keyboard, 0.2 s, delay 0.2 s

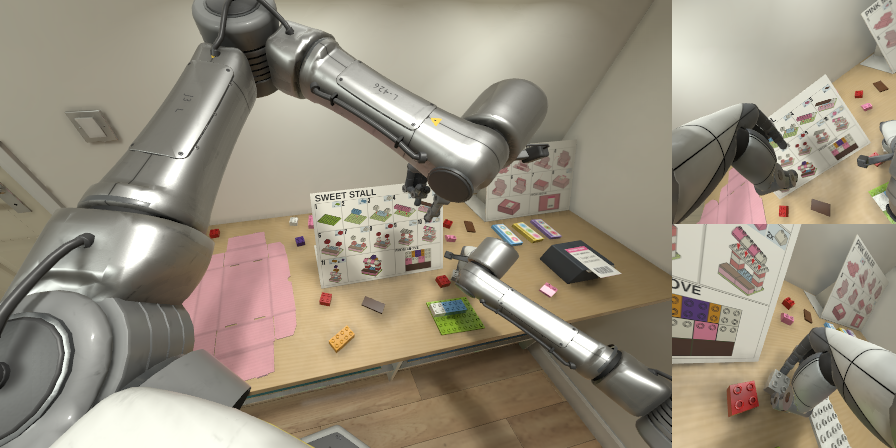R 399 615 451, 0 100 0, 45 0 89, 17, tips 14 26 134, 17 72 135, 7 47 80, -11 43 71. L 185 296 388, 0 100 0, 17 0 -98, 22, tips 14 -24 134, 16 -77 135, 7 -47 80, -11 -44 71. Base. Head 29 41. Camera 638, 0 66 75, 100 0 0

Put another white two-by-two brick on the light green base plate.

R> x17 thumb 2 19 -7 index 3 -17 -8 middle 0 0 -4 ring 0 0 -3
